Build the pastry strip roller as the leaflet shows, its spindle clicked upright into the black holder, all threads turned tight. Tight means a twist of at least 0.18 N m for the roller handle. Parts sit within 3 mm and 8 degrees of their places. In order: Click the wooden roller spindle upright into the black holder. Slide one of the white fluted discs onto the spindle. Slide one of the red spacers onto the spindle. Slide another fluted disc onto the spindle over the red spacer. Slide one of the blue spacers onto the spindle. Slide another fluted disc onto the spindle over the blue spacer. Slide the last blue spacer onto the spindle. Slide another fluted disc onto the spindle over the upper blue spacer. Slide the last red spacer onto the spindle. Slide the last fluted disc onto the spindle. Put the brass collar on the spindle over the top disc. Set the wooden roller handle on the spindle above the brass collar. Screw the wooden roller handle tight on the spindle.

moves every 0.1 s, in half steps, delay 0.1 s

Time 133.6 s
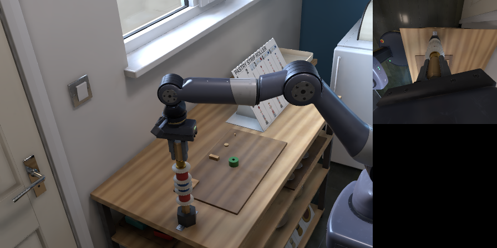C532 R478681490500600500407500536024e563622484

R506500501500602500500
R508500502500578500500
R508500502500550500500
R508500500502538500500
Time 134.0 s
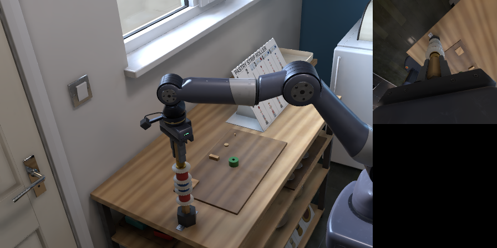C532 R478682490500600500447500585024e562622485

R508500500502536500500
R508500500500534500500
R508500500502536500500
R508500500502536500500
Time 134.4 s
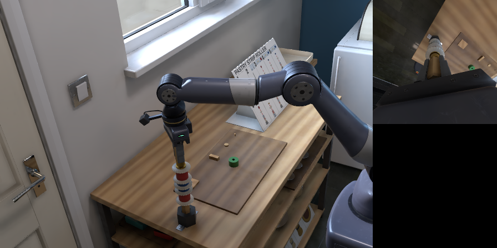C532 R477682491500600500471500596024e562622485

R508500500501536502500
R508500500502536500500
R508500500502536500500
R508500500502536500500
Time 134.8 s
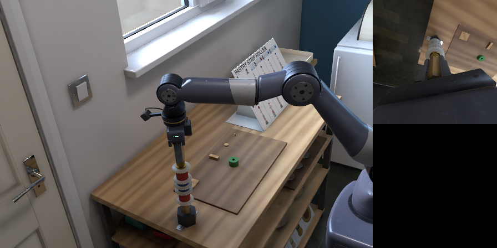C532 R477682491500600500498500600024e562622485

R508500500502534500500
R509500498502534500500
R509500498502534500500
R509500498502536500500
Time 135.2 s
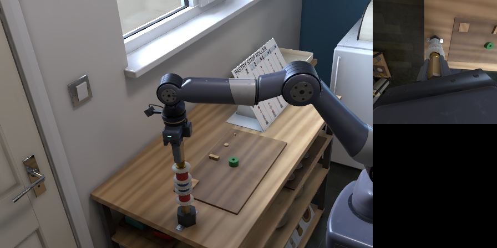C532 R477682491500600500520500598024e562622485

R509500498502536500500
R509500498502534500500
R509500498502540500500
R509500498502564500500
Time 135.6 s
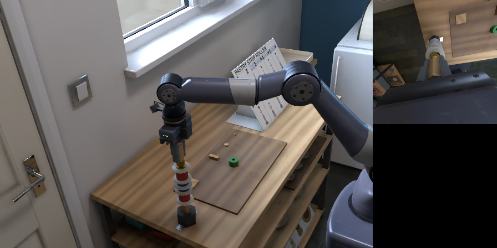C532 R477682491500600499545500589024e562622485

R507500498502590500500
R507500498502602500500
R507500496502606500500
R507500496502608500500
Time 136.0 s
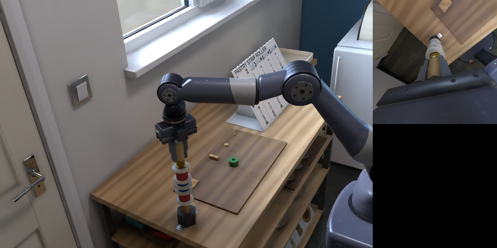C532 R478682491500600499593500538024e562622485

R507500496502604500500
R505500495502604500500
R505500497502606500500
R505500497502606500500
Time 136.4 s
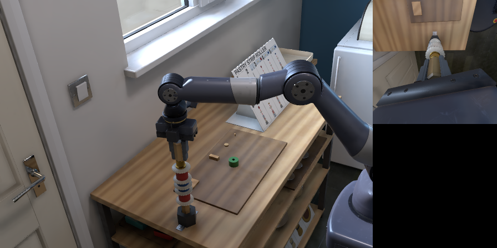C532 R478682491500600499595500470024e563621485

R503500497502606500500
R503500497502606500500
R503500497502596500500
R502500499502562500500
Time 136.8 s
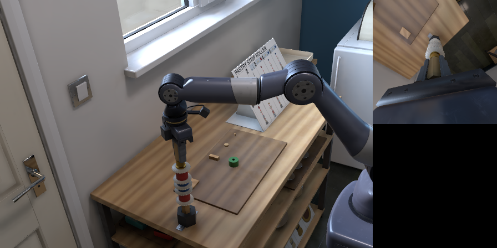C532 R478682491500600500537500407024e563621485

hold
hold
hold
R502500499502500500513
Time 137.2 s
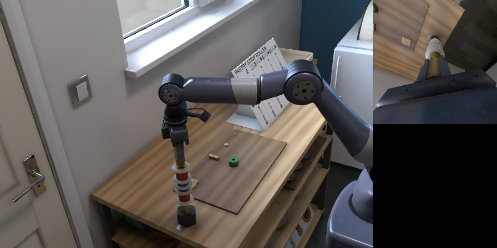C532 R478682491500600500520500402024e563621485

hold
hold
hold
R504496501500476500500
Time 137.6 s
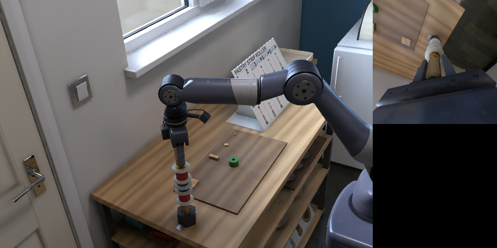C532 R478682490500600500520500402037e563621484

R504496501500434498500
R502498500500404498500
R502500500500396500500
R502498500500394500500
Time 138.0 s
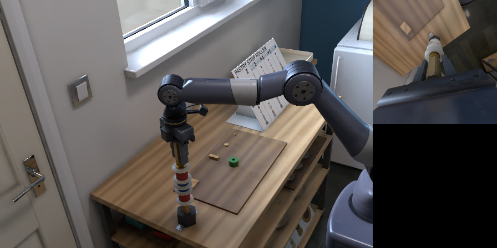C532 R478682490500600500566500425037e563622484

R504496501500394500500
R504498501500394500500
R503498503500394500500
R504498501500396498500
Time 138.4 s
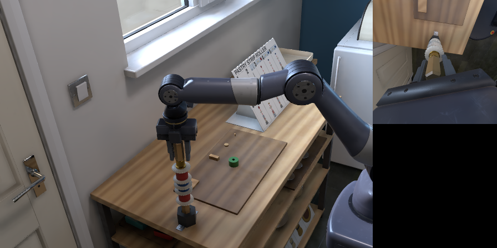C532 R478682490500600500600500496037e563621484

R502498500500392498500
R502498500500394500500
R504498501500396500500
R504498501500396498500
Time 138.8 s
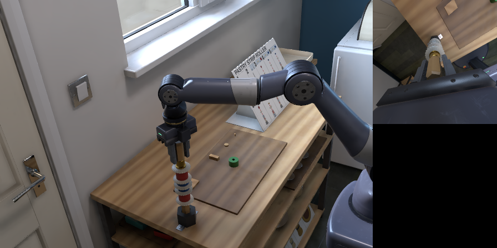C532 R478682490500600500572500570037e563621484

R502498500500396498500
R502498500500396500500
R504498501500394500500
R504498501500392500500
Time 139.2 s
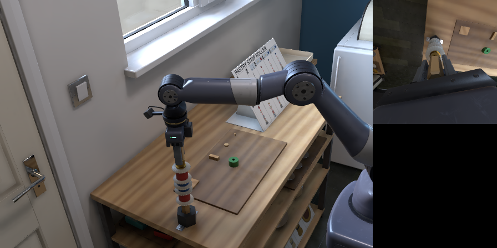C532 R478682490500600500500500600037e563621484

R504498501500396498500
R504498501500394498500
R502498500500394500500
R502498500500394500500
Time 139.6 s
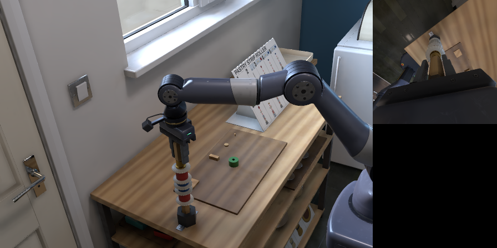C532 R478682490500600500428500569037e563621484

R504498501500394500500
R504498501500394500500
R503498503500396500500
R502498500500396500500
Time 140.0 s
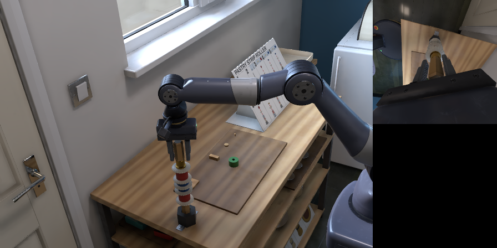C532 R478682490500600500400500496037e563621484

R502498500500394500500
R504498501500418500500
R504498501500462500500
R502498500500492500500
